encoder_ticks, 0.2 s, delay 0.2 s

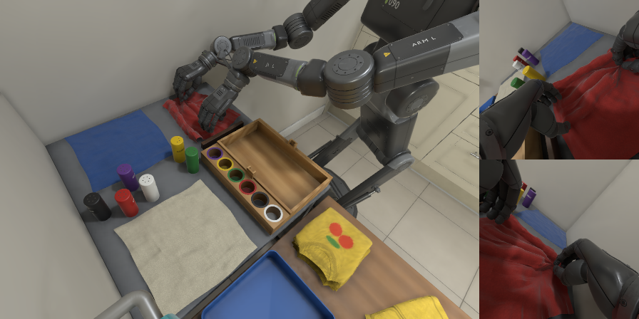R joints 22 21 -12 67 60 -31 -42, 601 -251 27, 38 16 -91, 84 35 41, 0, tips 18 47 121, 21 60 126, 3 53 124, -13 50 122, -27 52 109. L joints 60 -12 -92 49 25 -74 99, 530 -99 34, 3 -3 -100, -93 -37 -1, 51, tips 15 -14 124, 21 -80 125, 4 -80 126, -13 -80 122, -27 -83 109. Torso joints 397. Base. Camera 675 500 608, -25 -57 -78, -95 30 8
2298,2286,1910,2812,2726,1690,1572,0,18,47,121,21,60,126,3,53,124,-13,50,122,-27,52,109,2729,1915,996,2609,2332,1205,3171,51,15,-14,124,21,-80,125,4,-80,126,-13,-80,122,-27,-83,109,397,0,0,2048

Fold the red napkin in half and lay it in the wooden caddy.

2295,2286,1911,2811,2736,1693,1566,0,20,70,108,20,39,117,5,47,121,-13,51,122,-27,52,109,2727,1913,995,2603,2330,1210,3172,52,15,-14,124,21,-80,125,4,-80,126,-13,-80,122,-27,-82,109,397,0,0,2048
